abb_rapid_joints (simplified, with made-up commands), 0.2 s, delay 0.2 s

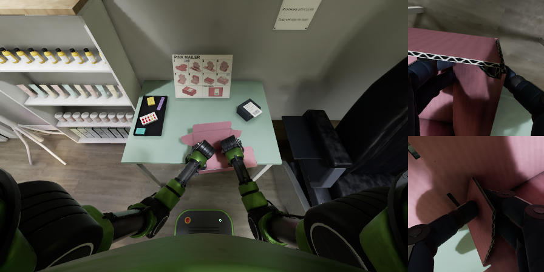R joints -15 -1 89 -27 -86 -54, 502 -138 39, 35 23 -91, 18 93 31, 0, tips 0 -5 143, 12 10 145, -12 7 145. L joints -34 4 83 -26 -109 -52, 406 41 29, 1 -10 -99, -12 99 -10, 40, tips 0 29 146, 12 -28 147, -12 -28 147. Torso joints 747. Base. Head 0 60. Camera 97 -1 936, 50 0 -87, 0 -100 0
T_ROB_R: MoveAbsJ [-15.2,-1.2,89.3,-26.5,-86.3,-54.1], v10, fine, tool0;
T_ROB_R: g_MoveTo 0.0;
T_ROB_R: Set_thumb [0.0,-4.9,142.6];
T_ROB_R: Set_index [11.5,9.9,145.4];
T_ROB_R: Set_middle [-11.5,6.6,145.4];
T_ROB_L: MoveAbsJ [-34.3,3.7,82.8,-26.2,-108.6,-52.4], v10, fine, tool0;
T_ROB_L: g_MoveTo 39.5;
T_ROB_L: Set_thumb [0.0,28.5,145.9];
T_ROB_L: Set_index [11.5,-28.0,147.0];
T_ROB_L: Set_middle [-11.5,-28.2,147.1];
Set_torso [746.8];
Set_base [0.0,0.0,0.0];
Set_head [0.1,60.0];

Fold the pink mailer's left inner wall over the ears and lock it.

T_ROB_R: MoveAbsJ [-15.0,-0.8,88.2,-25.9,-86.0,-54.6], v30, fine, tool0;
T_ROB_R: Set_thumb [0.0,12.7,135.0];
T_ROB_R: Set_index [11.5,-19.8,123.6];
T_ROB_R: Set_middle [-11.5,-19.7,129.1];
T_ROB_L: MoveAbsJ [-34.5,4.1,81.2,-26.0,-107.7,-51.6], v40, fine, tool0;
T_ROB_L: g_MoveTo 36.4;
T_ROB_L: Set_thumb [0.0,28.3,145.4];
T_ROB_L: Set_index [11.5,-26.1,147.0];
T_ROB_L: Set_middle [-11.5,-25.6,146.2];
Set_base [0.0,-0.2,0.0];
